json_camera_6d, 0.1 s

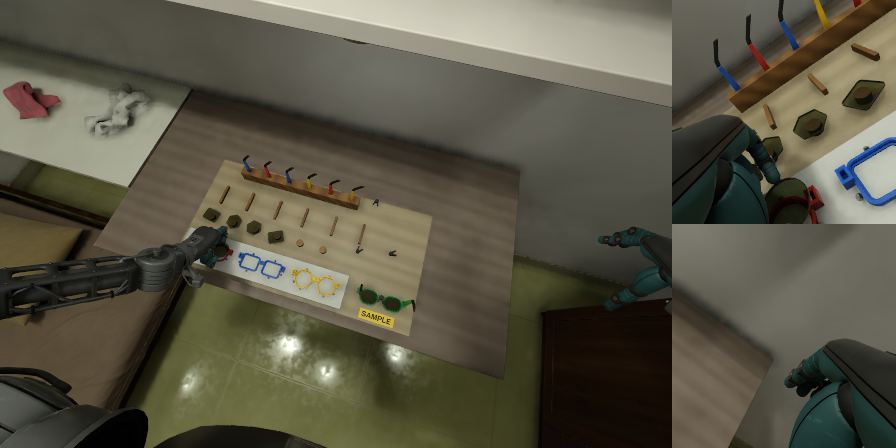R 477 81 483, 0 36 93, 30 -89 35, 96, tips 15 -12 123, 21 106 124, 4 106 125, -13 107 122. L -332 75 803, 3 36 93, -28 90 -33, 24, tips 16 -20 107, 17 -73 108, 7 -44 64, -10 -42 57. Base. Head 17 69. Camera 821, 0 -36 -93
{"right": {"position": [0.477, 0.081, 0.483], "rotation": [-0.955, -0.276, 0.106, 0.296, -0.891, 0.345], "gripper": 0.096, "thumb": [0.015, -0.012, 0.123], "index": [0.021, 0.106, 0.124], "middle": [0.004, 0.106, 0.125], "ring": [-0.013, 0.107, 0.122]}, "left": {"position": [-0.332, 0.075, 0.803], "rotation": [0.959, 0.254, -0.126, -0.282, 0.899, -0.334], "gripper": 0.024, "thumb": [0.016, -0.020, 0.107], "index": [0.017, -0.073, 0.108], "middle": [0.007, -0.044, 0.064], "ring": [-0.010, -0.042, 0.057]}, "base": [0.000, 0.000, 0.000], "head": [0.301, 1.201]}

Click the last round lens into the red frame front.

{"right": {"position": [0.477, 0.081, 0.483], "rotation": [-0.955, -0.276, 0.107, 0.296, -0.890, 0.346], "gripper": 0.096, "thumb": [0.015, -0.012, 0.123], "index": [0.021, 0.106, 0.124], "middle": [0.004, 0.106, 0.125], "ring": [-0.013, 0.107, 0.122]}, "left": {"position": [-0.345, 0.077, 0.807], "rotation": [0.959, 0.252, -0.126, -0.281, 0.898, -0.340], "gripper": 0.009, "thumb": [0.016, -0.023, 0.105], "index": [0.017, -0.070, 0.107], "middle": [0.007, -0.044, 0.064], "ring": [-0.010, -0.041, 0.058]}, "base": [0.000, 0.000, 0.000], "head": [0.301, 1.201]}
